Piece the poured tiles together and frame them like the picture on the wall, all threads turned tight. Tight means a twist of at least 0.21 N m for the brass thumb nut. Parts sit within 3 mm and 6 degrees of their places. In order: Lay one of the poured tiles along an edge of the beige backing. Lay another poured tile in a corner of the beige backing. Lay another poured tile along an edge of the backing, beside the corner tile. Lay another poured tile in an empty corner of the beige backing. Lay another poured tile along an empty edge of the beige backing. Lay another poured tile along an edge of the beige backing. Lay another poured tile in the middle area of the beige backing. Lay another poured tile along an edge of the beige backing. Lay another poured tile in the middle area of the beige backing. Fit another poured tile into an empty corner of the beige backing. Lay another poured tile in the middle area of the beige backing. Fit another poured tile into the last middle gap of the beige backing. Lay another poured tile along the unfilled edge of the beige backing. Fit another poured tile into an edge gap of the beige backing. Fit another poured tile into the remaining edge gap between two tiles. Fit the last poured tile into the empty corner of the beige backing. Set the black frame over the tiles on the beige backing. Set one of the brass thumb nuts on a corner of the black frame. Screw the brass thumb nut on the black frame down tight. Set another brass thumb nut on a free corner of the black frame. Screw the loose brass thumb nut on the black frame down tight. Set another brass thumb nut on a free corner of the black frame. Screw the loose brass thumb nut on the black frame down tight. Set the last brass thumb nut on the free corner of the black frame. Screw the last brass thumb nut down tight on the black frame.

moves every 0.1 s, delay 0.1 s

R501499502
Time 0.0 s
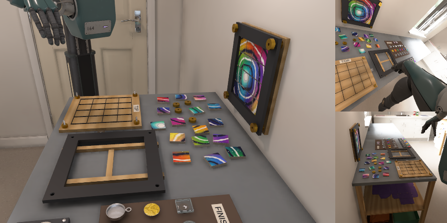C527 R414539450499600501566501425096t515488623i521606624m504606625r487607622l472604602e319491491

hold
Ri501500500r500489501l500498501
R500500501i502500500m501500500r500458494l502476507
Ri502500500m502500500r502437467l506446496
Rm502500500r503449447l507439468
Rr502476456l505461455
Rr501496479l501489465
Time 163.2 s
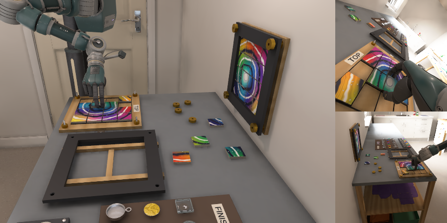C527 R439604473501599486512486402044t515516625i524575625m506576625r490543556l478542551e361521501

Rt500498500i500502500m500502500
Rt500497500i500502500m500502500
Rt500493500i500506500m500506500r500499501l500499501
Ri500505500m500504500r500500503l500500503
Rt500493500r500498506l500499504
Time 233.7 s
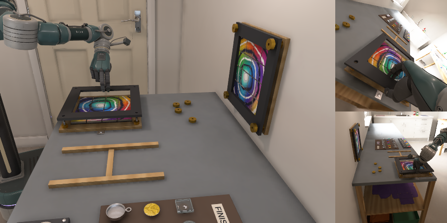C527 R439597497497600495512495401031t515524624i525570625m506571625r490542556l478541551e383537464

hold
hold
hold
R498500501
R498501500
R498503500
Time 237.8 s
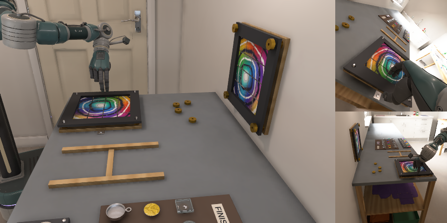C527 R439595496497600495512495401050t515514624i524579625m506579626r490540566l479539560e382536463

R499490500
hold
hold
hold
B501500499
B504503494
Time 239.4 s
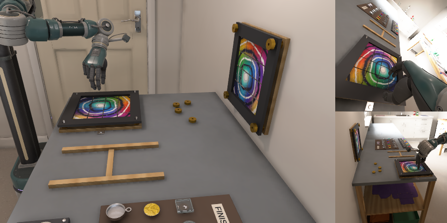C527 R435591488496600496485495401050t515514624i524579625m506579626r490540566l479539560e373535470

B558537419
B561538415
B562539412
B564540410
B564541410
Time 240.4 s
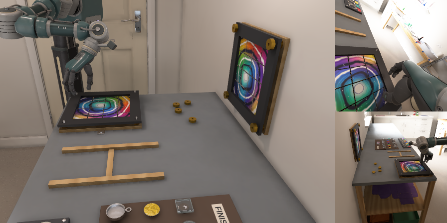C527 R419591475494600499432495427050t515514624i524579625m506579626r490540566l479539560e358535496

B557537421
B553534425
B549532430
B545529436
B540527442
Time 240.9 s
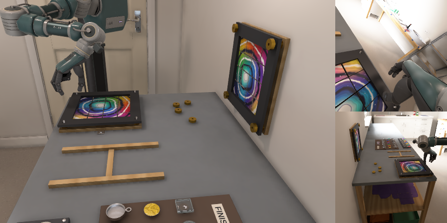C527 R411591473494600501415495448050t515514624i524579625m506579626r490540566l479539560e357535510

B535524449
B530521457
B524517465
B518513473
B513509481
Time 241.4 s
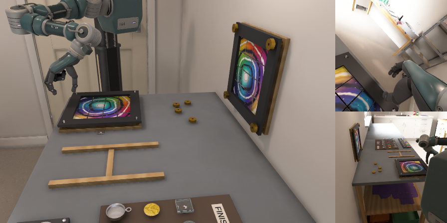C527 R406591473494600502408495462050t515514624i524579625m506579626r490540566l479539560e358535518

B507505490
hold
hold
hold
hold
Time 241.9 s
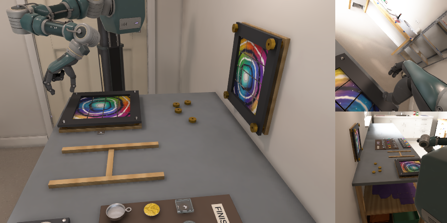C527 R404591473494600502407495464050t515514624i524579625m506579626r490540566l479539560e359535520

hold
R511499499500492500500
R522499497500484500500
R536499495500479499500
R544500494499479499500t500502500i500498500m500498500
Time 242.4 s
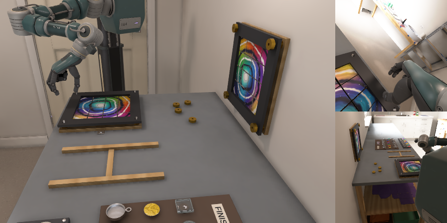C527 R410591472494600501412495452050t515514624i524579625m506579626r490540566l479539560e360536519

R549499492499480499500t501505500m500497499l500500499
R551499492500480500500t500502500m500498500l501500500
R551499492500479499500t500504500i500498500m500498500
R551500492500479499500t500499500i500499500m500500501
R550499492499480499500
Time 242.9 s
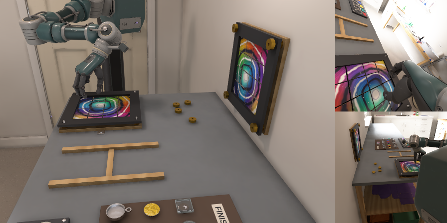C527 R435591468495600500435497424044t515518624i524577625m506577625r490540566l479539560e373543512

R551499491499480499500i500501500m500501500e528505489
R551499491500479499500
R551499491500479499500
R551499492500480499500
R551499492500480499500
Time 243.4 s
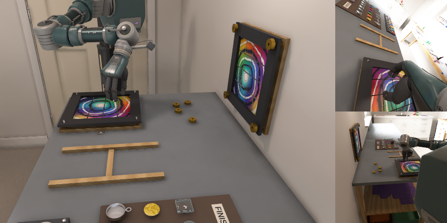C527 R461591463497600499466498406046t515516624i524577625m506577626r490540566l479539560e388547507

R551499492500480499500
R551499491499479499500
R551499491500479499500e530500496
R551500491500479499500e532497496
R551499492500480499500
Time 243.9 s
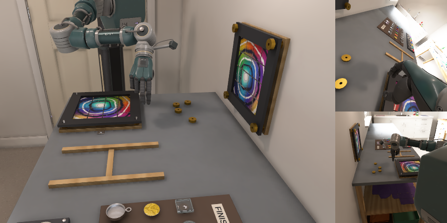C527 R487591458498600499501499400046t515516624i524577625m506578626r490540566l479539560e404548505

R551499492500480499500
R551499492500480499500
R550499491500480499500
R548500492500480499500
R544500493500479499500
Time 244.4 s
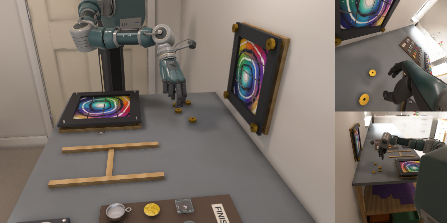C527 R513591454499600499536500407046t515516624i524577625m506578626r490540566l479539560e423547505

R534506495500479499500
R522511496500481499500
R510510498500488499500
hold
R500500502
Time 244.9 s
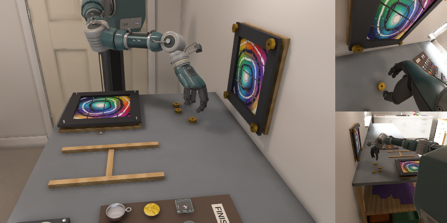C527 R526595452500600500561500421046t515516624i524577625m506578626r490540566l479539560e435547508

hold
hold
hold
R500512503
R500525504501500500500
R500531504
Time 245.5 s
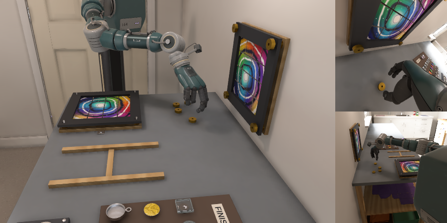C527 R526596452500600500561500421046t515516624i524577625m506578626r490540566l479539560e435548508

R500525502
R500517502e504504503
R500511502
hold
hold
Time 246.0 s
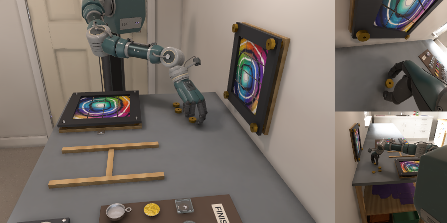C527 R526608453500600501561500421046t515516624i524577625m506578626r490540566l479539560e436552510

hold
Rt500506500i500494500m500494500
Rt500511500i500489500m500489500
Rt500512500i500488500m500488500
Rt500511500i500487500m500487500
Rt500510500i500494500m500494500
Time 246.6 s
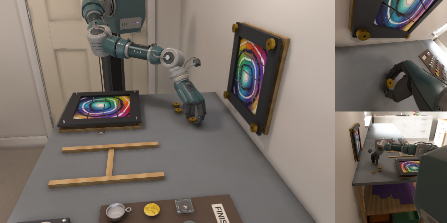C527 R526608453500600501561500421028t515525624i524568626m506568626r490540566l479539560e436552510

Rt500498500i500494500m500500499
Rt500506498i499498499m500496498
Rt501512496i499495498m499492497r500500497l500500498
Rt501514496l500500497
Rr500500497
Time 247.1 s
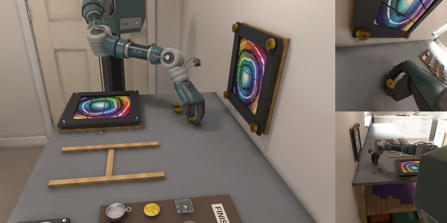C527 R526608453500600501561501421021t515527624i524562626m506564626r490540565l479539559e436552510

Ri499495499r500500497l501500497
Rm500492497r500500497
Rr500500497l501501498
Rr500500497l500500498
hold
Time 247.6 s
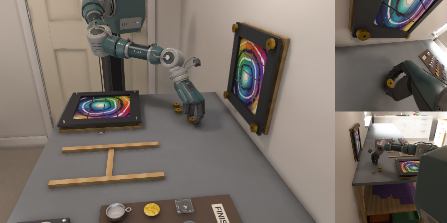C527 R526608453500600501561501421020t515528624i524562626m506564626r491540560l480540554e436552510

R500498501i499495498r499501498l500500498
R499488501500498500500
R497476501500496500500
R489463499499492500500t500512497r500501499l500501499
R478459497499490500500
R464467493500489500500t500513497r500501499
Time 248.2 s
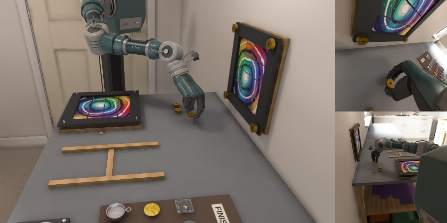C527 R524601452500600500565500424020t515528624i524561625m506564626r490540558l479540552e433550508

R454480490500488500500r500501499l500501499
R448492488500488500500t500515496i499494498m500491497
R447496488500488500500t500513497i499495499m500492497r500501499l500501499e456498498
R446499489500488501500t500512497r499501499e459497500
R447498489500488500500e462497502
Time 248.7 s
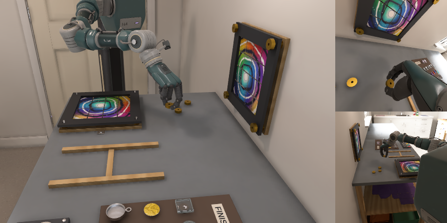C527 R502591446500600500579500439019t515528624i524561625m506564626r490542556l478541551e412547504

R449499489500488500500r500501500
R453501490500488500500
R463506492500489500500
R475511495500489500500
R488509499
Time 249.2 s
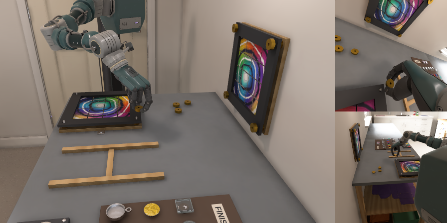C527 R478592440500600500590500456020t515528624i524561625m506564626r490543556l478542551e396546505

R497504501500497501500
hold
hold
hold
R503503510
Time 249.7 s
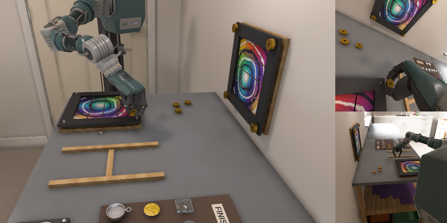C527 R475595439500600500593500462020t515528624i524561625m506564626r490543556l478542551e395547505

R506506518
R505507516499500500500
R502504507
R500504502
R501504501
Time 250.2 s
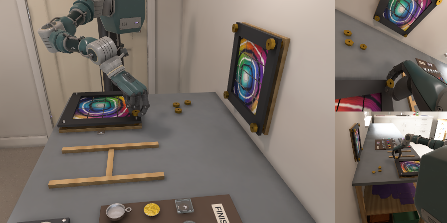C527 R476597444500600500593500462020t515528624i524561625m506564626r490543556l478542551e393549506

R501505501
R500505502500501500500
R500503502500509500500
R500500501500520499500
R500499501500529500500t501513496i499495498
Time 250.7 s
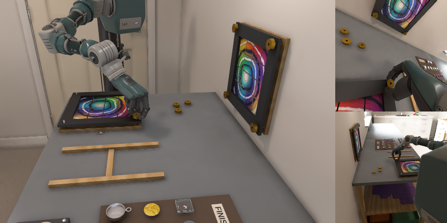C527 R477600443500600500589500455020t514528624i524561625m506565626r490543556l478542551e393549507

R500499501500535500500m500491497
R501499501500537500500t502513496i499494498e502498499
R501499501500536499500t502514496m500490496
R500499501500524499500t502515496i499493498m500489496
Rt502516496
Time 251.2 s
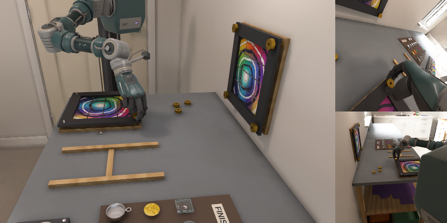C527 R477600443500600499550499413019t514529624i524561625m506565626r490543556l478542551e392549507

hold
Rt502511497i498495499m500491497
hold
Rt501506498i499497499m500495498
Rt499500500i501499500m499500500
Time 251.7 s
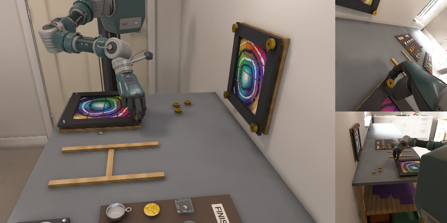C527 R477600443500600500547499412021t515528624i524562626m507566626r490543556l478542551e392549507

Rt500499500i501500500m500501500
Rt500499500i500501500m500502500
Rt500498500i500502499m500502500
Rt500498500i500503499m500502500
Rt500492500i500511499m500507499r500498503l500499503
Rt500489500i499515500m500510499r500497504
Rt500491500i499511500r500498506l501498506
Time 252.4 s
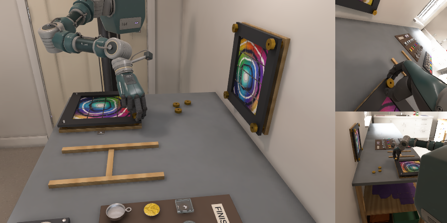C527 R477600443500600500547500412033t515522624i525570625m507572626r490542558l478541552e392549507

Rl500499503
hold
Rr500500502l500500502
R502499499r500500502
R504499493r500500502
R508498490r500500502l501500502
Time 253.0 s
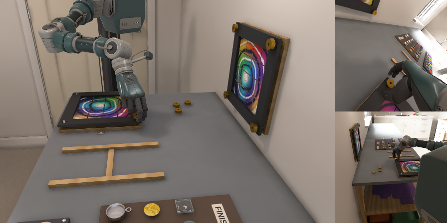C527 R477600443500600500547500412048t515515624i524578625m507578625r490540564l478540557e393549507

R512498490r500500502
R515498493
R513499493t501504500
R509499491t502509500
R504499489t501510500
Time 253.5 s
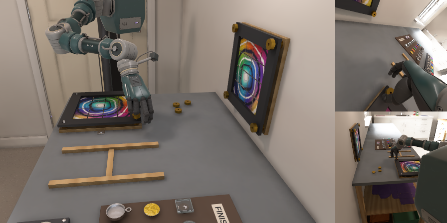C527 R483600439500600500547500412054t515509624i524578625m507578625r490540566l479540559e401550505

R499499488t499511499
R494499489t497509499
R490499493t495505499
R487499497t494501500
R487500502t495498500
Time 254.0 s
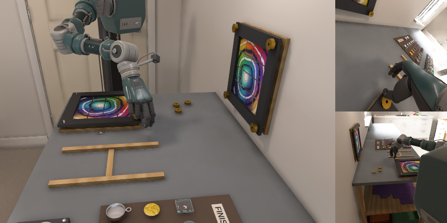C527 R483600433501600500547500412041t518522624i524578625m507578625r490540566l479540559e404549505

R487500506500500501500t494494501
R489501510t495491501
R493501514t496486502
R499501516t499483502
R505501516t502480502
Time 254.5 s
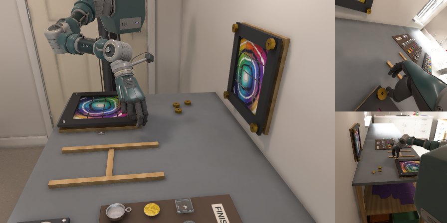C527 R478599434500600499546499411034t510529622i524578625m507578625r490540566l479540559e398549506

R510501513t506482501
R514500509t510489501
R512500505t511497501
R506500502t507503501
Rt501508500
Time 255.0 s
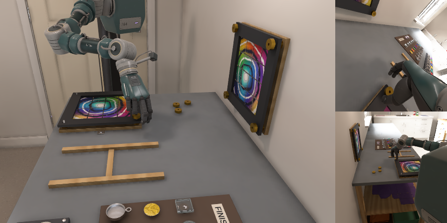C527 R482600439500600500547500412057t515506624i524578625m507578625r490540566l479540559e399550506

R499499501t498509500
hold
Rt497506499
R501499500t497507499
R504499497t497507499
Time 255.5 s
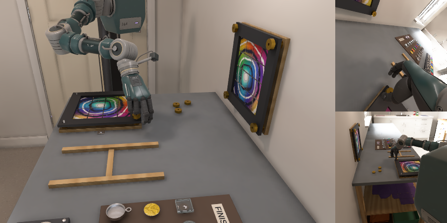C527 R482600439500600500547500412052t517511625i524578625m507578625r490540566l479540559e400550506

R506499494t497508499e511497497
R505499490t497509499
R501498488t497510499
R495498489t496508499
R491499491t495505500
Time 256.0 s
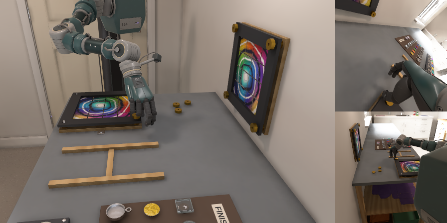C527 R485600436500600500547500412046t518517624i524578625m507578625r490540566l479540559e404549505

R488499494t494501500
R487499499t494498500
R488500505t495494501
R490500509t497492501
R493501512t498489501
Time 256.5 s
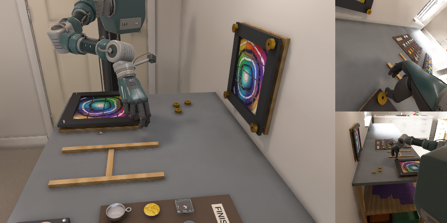C527 R480599433500600500547500411036t513526623i524578625m507578625r490540566l479540559e401549505

R498501515t500486501
R504500516t503484502
R509500514t506485502
R513499510t510490501
R515500505t511497501
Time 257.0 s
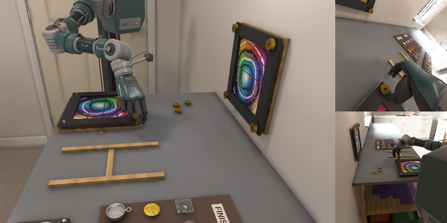C527 R478600438500600500547500412052t507511624i524578625m507578625r490540566l479540559e397549506

R513499498t508502500
R509500494t504505500
R505499492t499507500
R501498491t497507500
R497498490t496507500
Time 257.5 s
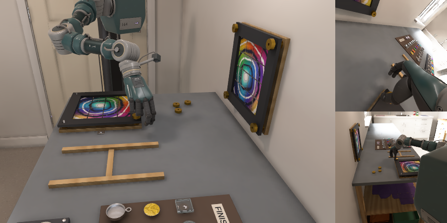C527 R484600437500600500547500412053t519510625i524578625m507578625r490540566l479540559e403550505

R492499491t494507499
R488500494t492505499
R484500498t491503499
R485500504t490499500
R487501509t491494500
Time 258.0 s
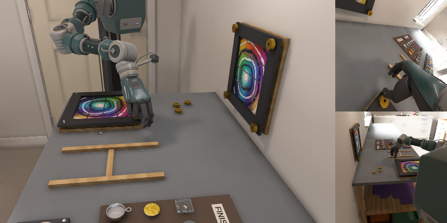C527 R482599433500600500546500411040t518523623i524578625m507578625r490540566l479540559e403549505

R492501513t493489501
R497500515t497485501
R503500515t501485502
R508501514t504487502
R512501510t507491501e506499499
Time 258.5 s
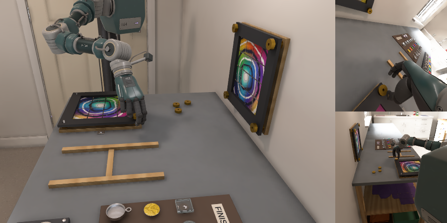C527 R477599436500600499546499411045t506518623i524578625m507578625r490540566l479540559e397550506

R515501506t510496501
R514500499t510501501
R511500495t509506501
R505499491t505508500
R501498490t502509500
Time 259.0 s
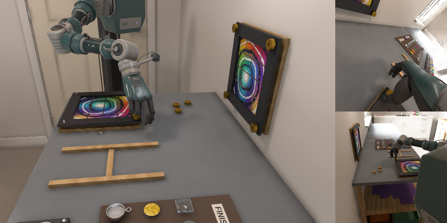C527 R483600438500600500547500412056t517507625i524578625m507578625r490540566l479540559e402550505

R496499491t499508499
R493499492t496507499
R489500495t494504499
R486500499t492502500
R486500504t491499500
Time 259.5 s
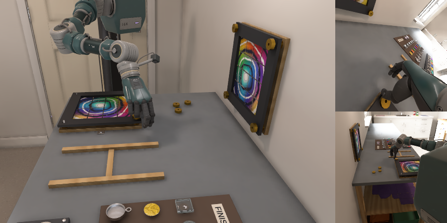C527 R483600433500600500547500412043t522520624i524578625m507578625r490540566l479540559e404549505

R488500509t490494501
R491501513t491489501
R495501515t492483502
R501500516t496478503
R508501515t502480502
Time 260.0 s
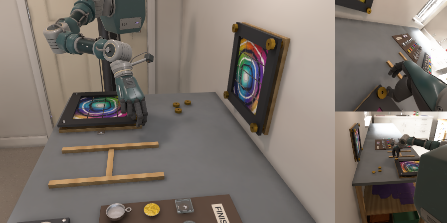C527 R477599435500600499546499411036t509527622i524578625m507578625r490540566l479540559e397549506

R513502511t506485501
R514502506t508493500
R509500502t507500500
Rt505504500
Rt504506501
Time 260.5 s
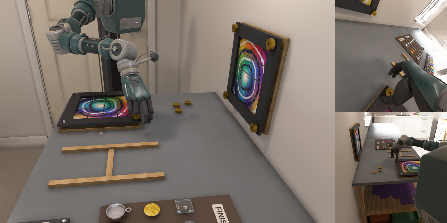C527 R482600439500600500547500412058t514505624i524578625m507578625r490540566l479540559e400550506

Rt502507501
R500499502t501507500
Rt499507500
Rt499508499
R501499500t498507499
R502499498t498508499
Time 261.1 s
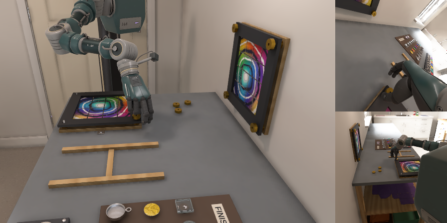C527 R482600439500600500547500412051t518512625i524578625m507578625r490540566l479540559e400550506

R504499496t497508499
R504499495t496509499
R502498494
R500498494t495508500
R499498494
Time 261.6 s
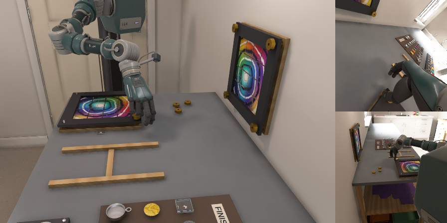C527 R484600437500600500547500412046t518516624i524578625m507578625r490540566l479540559e402550505

R498499494t493504500
R496499494
R494499495t492501499
R493499496t492498499
R493499498t494495499
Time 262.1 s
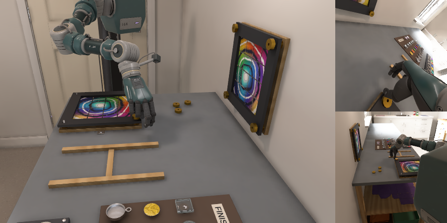C527 R484600434500600500547500412039t516523624i524578625m507578625r490540566l479540559e404550505

R493500500t495492500
R492500501t496491501
R492500503t497489501
R492500505t497487501
R493500507t498484501
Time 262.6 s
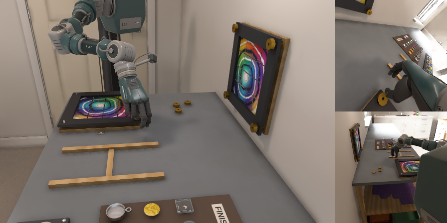C527 R481599433500600500547500412038t513525623i524578625m507578625r490540566l479540559e402550505

R495500508t501483501
R498500509t504484501
R500500509t506487501
R501500510t508491501
R502500509t509496501
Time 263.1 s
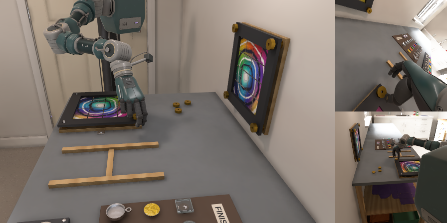C527 R477599435500600499547500412053t508510624i524578625m507578625r490540566l479540559e398550506

R504500508t508501501e500498499
R505499506t506505501
R505499506t504508500
R505499505t503510500
R506499503t501511500
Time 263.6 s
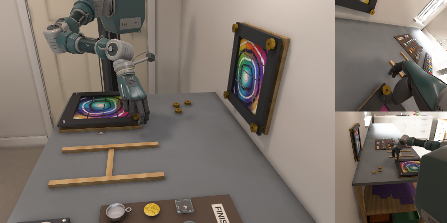C527 R479600438500600500547500412057t517506625i524578625m507578625r490540566l479540559e397549506

R506499502t499510499
R506499501t499511499
R506499499t499511499
R505499496t498511499
R505498496t497510499
